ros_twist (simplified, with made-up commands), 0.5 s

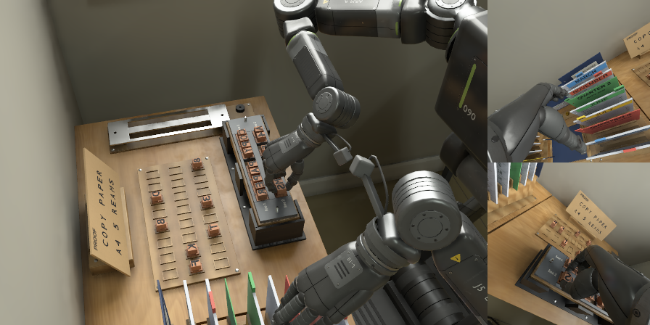R 422 -145 98, -1 0 -100, 99 -15 -1, 6, tips 15 33 124, 15 62 125, 6 45 63, -10 43 56, -22 42 51. L 551 230 324, -1 0 -100, -100 0 1, 96, tips 15 12 123, 21 -106 124, 4 -106 125, -13 -107 122, -28 -104 102. Base. Camera 777 508 1015, -25 -61 -75, -93 37 1

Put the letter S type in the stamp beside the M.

right_twist: {linear: {x: -0.001, y: 0.000, z: -0.015}, angular: {x: 0.00, y: 0.00, z: 0.00}}
right_gripper: {position: 0.000}
right_thumb: {thumb_x: 0.000, thumb_y: 0.000, thumb_z: 0.000}
right_index: {index_x: 0.000, index_y: 0.000, index_z: 0.000}
right_middle: {middle_x: 0.000, middle_y: 0.000, middle_z: 0.000}
right_ring: {ring_x: 0.000, ring_y: 0.000, ring_z: 0.000}
right_little: {little_x: 0.000, little_y: 0.000, little_z: 0.000}
left_twist: {linear: {x: 0.000, y: 0.000, z: 0.000}, angular: {x: 0.00, y: 0.00, z: 0.00}}
left_gripper: {position: 0.096}
left_thumb: {thumb_x: 0.000, thumb_y: 0.000, thumb_z: 0.000}
left_index: {index_x: 0.000, index_y: 0.000, index_z: 0.000}
left_middle: {middle_x: 0.000, middle_y: 0.000, middle_z: 0.000}
left_ring: {ring_x: 0.000, ring_y: 0.000, ring_z: 0.000}
left_little: {little_x: 0.000, little_y: 0.000, little_z: 0.000}
cmd_vel: {linear: {x: 0.000, y: 0.000}, angular: {z: 0.000}}
